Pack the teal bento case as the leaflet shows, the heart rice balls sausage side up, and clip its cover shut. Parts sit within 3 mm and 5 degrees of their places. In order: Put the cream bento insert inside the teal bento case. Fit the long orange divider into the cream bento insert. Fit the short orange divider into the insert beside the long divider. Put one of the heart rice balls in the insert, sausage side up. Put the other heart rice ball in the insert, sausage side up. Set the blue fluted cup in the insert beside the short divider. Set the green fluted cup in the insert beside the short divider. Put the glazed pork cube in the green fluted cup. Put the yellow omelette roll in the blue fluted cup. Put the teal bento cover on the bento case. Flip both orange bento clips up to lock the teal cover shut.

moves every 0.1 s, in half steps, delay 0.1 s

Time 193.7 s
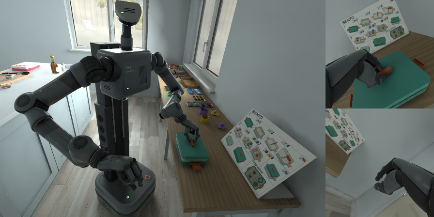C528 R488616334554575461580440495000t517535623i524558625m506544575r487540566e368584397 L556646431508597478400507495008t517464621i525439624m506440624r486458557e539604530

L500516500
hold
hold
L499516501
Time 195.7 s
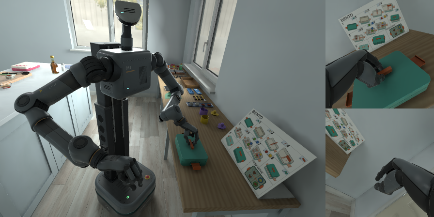C528 R488616334554575461580440495000t517535623i524558625m506544575r487540566e368584397 L556650431509597478400508495009t518464622i525438624m506439623r486458557e538605530

Lt500501500i500498500m500498500
Lt500502500i500498500m500498500
Lt500503500i500497500m500497500
Li500498500
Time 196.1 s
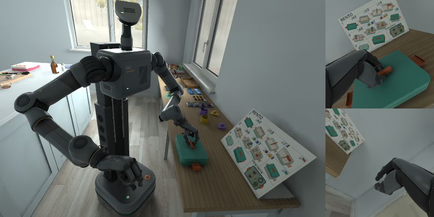C528 R488616334554575461580440495000t517535623i524558625m506544575r487540566e368584397 L556650431508597479400507495014t518466622i525435624m506436623r486458557e538605530

Li500499500
Li500501500
hold
hold
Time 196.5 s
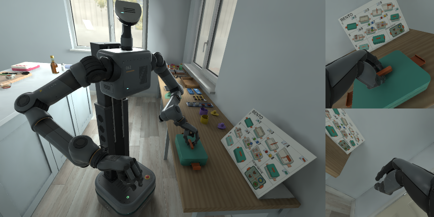C528 R488616334554575461580440495000t517535623i524558625m506544575r487540566e368584397 L556650431508597479400507495017t518468622i525434624m506434623r486458557e538605531

R516504512501496501500t500494500i501506500 L500476500
R534506525504492504500t500488500i501511500 L501454501t500504500i500497500m500497500r500501502
R546506533502490504500t500484500i501516500 L503446505499500499500t500512501i501491500m500491501r500501505e513486503
R550506537499490504500t500482500i502518500 L504450511498502496500t499518501i501485500m500485501r500501505e515484510
